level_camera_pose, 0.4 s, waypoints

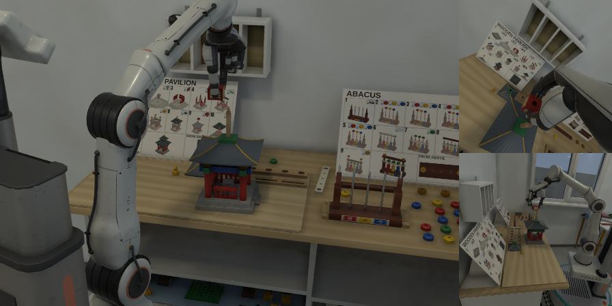R -34 402 1426, 0 100 0, 13 0 99, 39, tips 22 35 176, 33 96 178, 9 96 178, -14 61 79, -31 60 72. Base. Camera 751, 0 39 92, 100 -1 0
R491601607500600500513500599039t500500500i500500500m500500500r500500500l500500500 B500500500

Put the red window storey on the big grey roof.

R500601598500600499514501599025t501514496i499493499m500493498l501500500
